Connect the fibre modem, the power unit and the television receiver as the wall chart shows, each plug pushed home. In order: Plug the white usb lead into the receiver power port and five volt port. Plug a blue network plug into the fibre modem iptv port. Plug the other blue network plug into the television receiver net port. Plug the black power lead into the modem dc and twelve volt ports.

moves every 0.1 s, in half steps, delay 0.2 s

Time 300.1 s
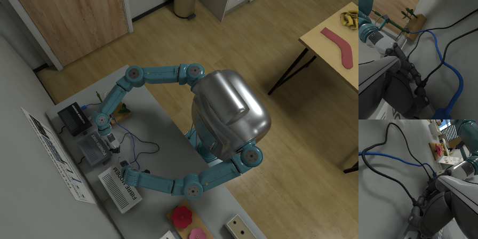C568 R423837336476594475571499430000t520536606i519556608m507545562e458775417 L441837312480597490549501413001t521466606i523445608m506454562e529792282

Lt501481489i504518488
Lt501480487i504520486
Rt500516490i504483488 Lt500483490i503516489
Rt500506497i501493497 Lt500494497i501506497
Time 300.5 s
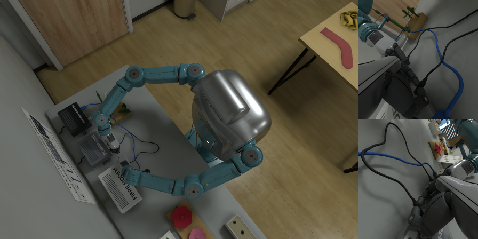C568 R423837336476594476571500429000t520536606i519556608m507545562e458775416 L441837312479597490550501414000t520465606i519444608m506455563e530793282

Rt500499500i500501500 Lt500501500i501500500
Rt500498500 Lt500502500i500499500
Rt499498500i500501500 Lt500502500i500498500
Rt500497500i500501499 Lt500503501i500498500
Rt499494501i499506499m500499502 Lt499506501i499493500m500500502
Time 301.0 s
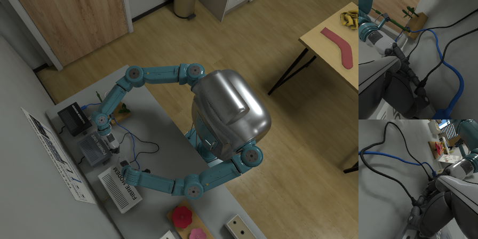C568 R423836336475594475570500429002t520535606i518559609m507545562e458774416 L441837312479597490550501414002t521466606i519443608m506455563e530793282

Rt498491501i499511499m500499506 Lt497509500i498488499m500500503
Rt498493500 Lt497505499i498491499m500501509
Rt498496500i499504500m500500506 Lt498502500i499496500m500501508
R500498500t499499500m499500506 L496498496t498500500m500500512
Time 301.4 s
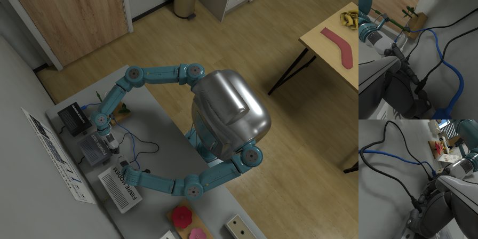C568 R422836336475594475570500429011t519529607i518565608m507544565e458774416 L441837311479597489550501413012t520473607i518436608m506455563e530793282

R504480502t499500500i500499500 L500480498t498501500m500499510
R507456507m500500503e498470520 L504456502t498501500m500499509
R515434515e499456534 L513428509t498501500m500498505
R520420524500502500500m500500501e502452546 L525414514498498502500m500499504e507470466
